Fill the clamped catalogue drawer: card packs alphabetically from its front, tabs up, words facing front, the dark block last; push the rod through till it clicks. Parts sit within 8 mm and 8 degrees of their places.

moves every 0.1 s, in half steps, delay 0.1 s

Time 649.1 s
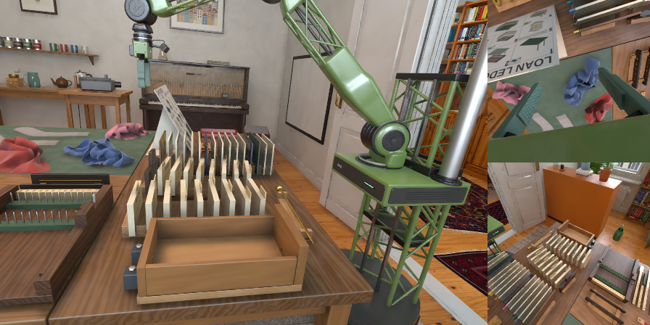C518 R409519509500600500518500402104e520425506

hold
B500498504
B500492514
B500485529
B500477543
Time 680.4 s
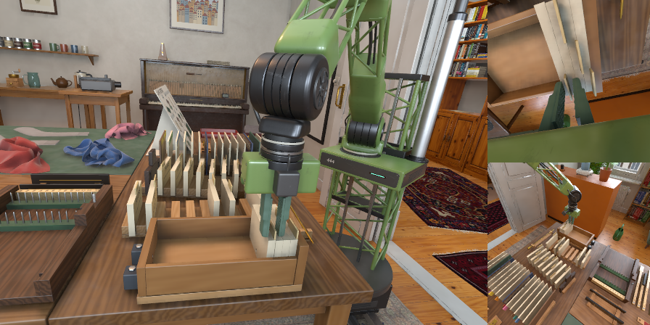C518 R517568346500600500598500518016e567438426

R497472507
R486468539500502500500
R474478572500504500500
R465488592
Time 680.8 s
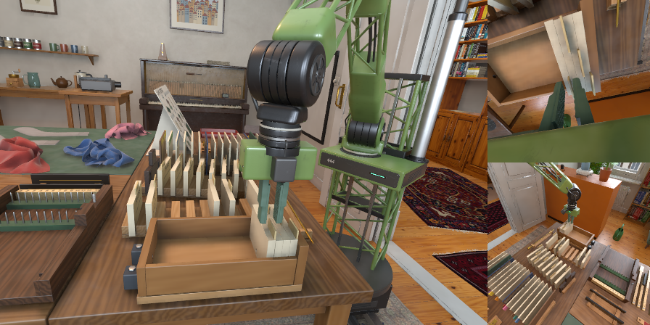C518 R514562354500600500599500516016e567432432

R463498600500502500500
R461504604500504500500
R461504604500504500500
R461504601500504500500
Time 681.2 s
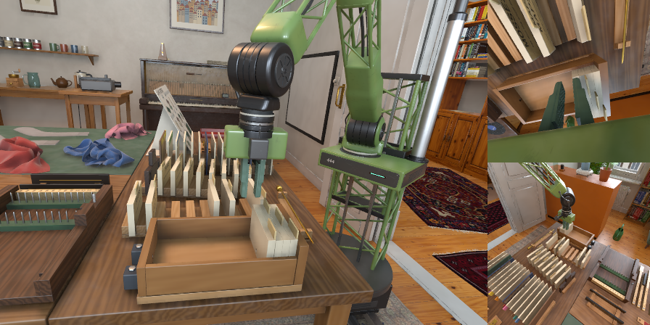C518 R506563376500600499599500514016e562425445

R462504603502504499500
R462502603503504501500
R462504603501504502500
R462506603500504500500
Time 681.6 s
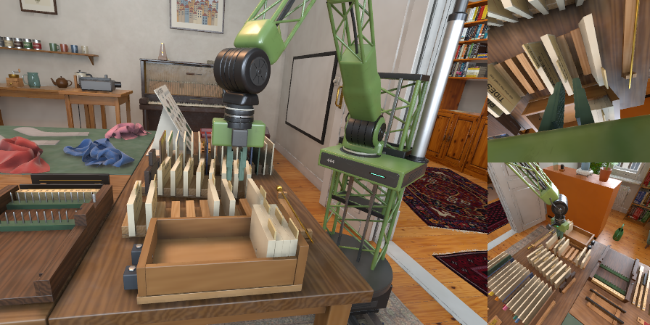C518 R498564398500600500599500511016e557420457

R460504604
R461502601502504499500
R463504600
R463504600501504502500
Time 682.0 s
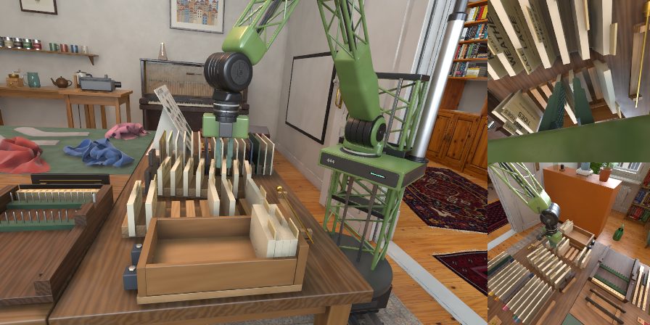C518 R490565420500600500600500509016e551416469

R464502595
R474502572500502500500
R483504545502502499500
R494502520
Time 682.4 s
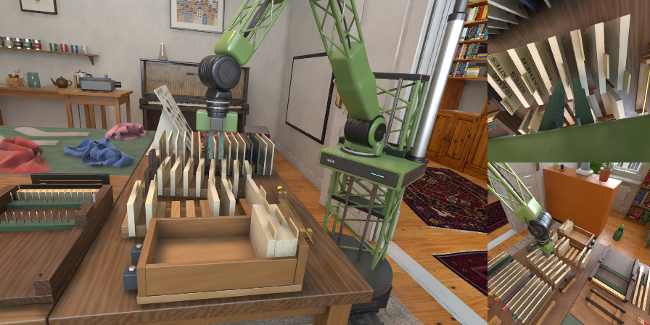C518 R484565435500600499600500507016e547414477

R497500507
hold
hold
hold
R500514500
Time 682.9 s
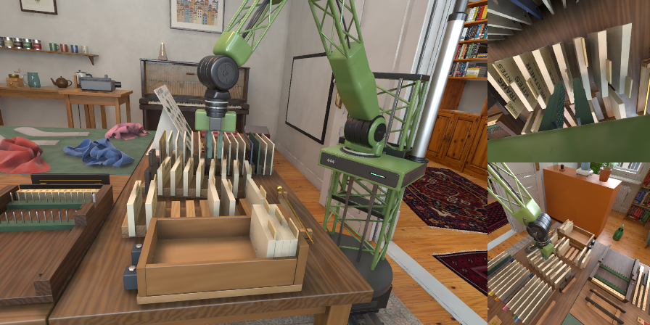C518 R484565437500600500600500507016e547414479

R498528501
R497530499
R500520500
R502510499
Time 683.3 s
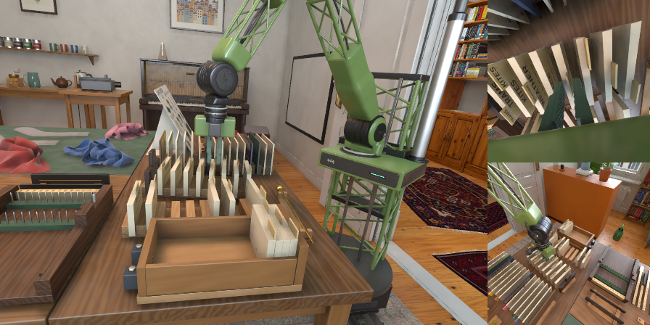C518 R483570437500600500600500506016e544417477

R500506500
hold
R500500500500500500484
hold
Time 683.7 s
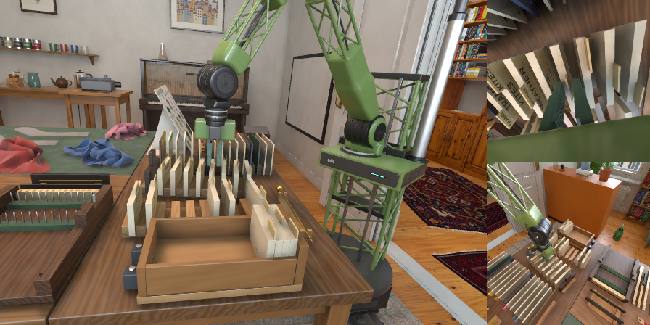C518 R483571437500600500600500506016e544417477

hold
hold
hold
hold
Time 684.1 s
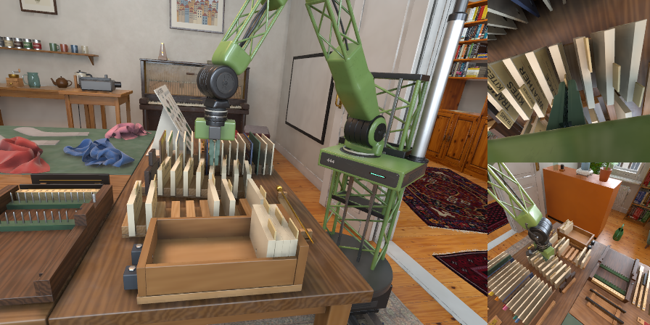C518 R483571437500600500600500507002e544417477

R500496500
R500484500
R500468500
R500440500
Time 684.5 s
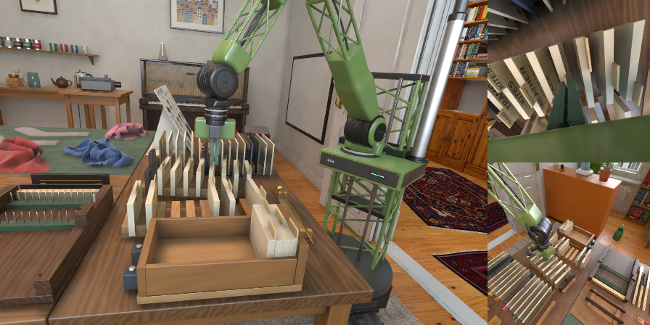C518 R483570437500600500600500506002e544417477

R502414499
R506402487
R511410468
R519440439500498500500
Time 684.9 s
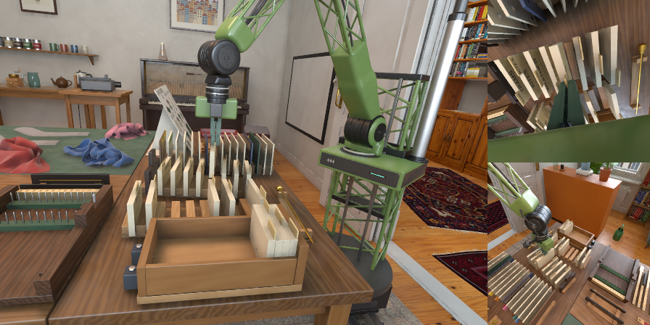C518 R484551435500600500600500506002e555408482

R528468415500496500500
R531488401500496500500
R534494399500496500500
R534498399499496498500
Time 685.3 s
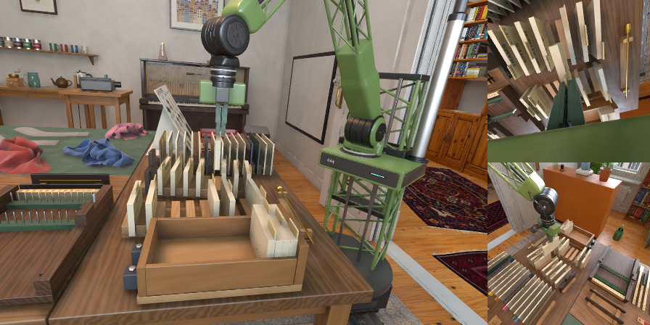C518 R490544417500600501600500509002e560409472

R533500400499496498500
R534498402498496501500
R534496402498496501500
R534496402500496500500
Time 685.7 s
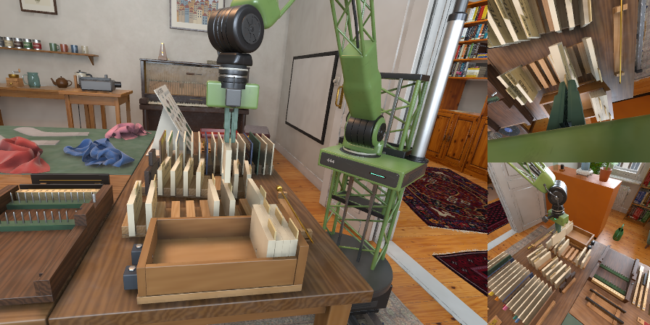C518 R497544395500600500599500512002e563413461

R533496400500496500500
R534498399500496500500
R533498400497496499500
R531498406497496499500
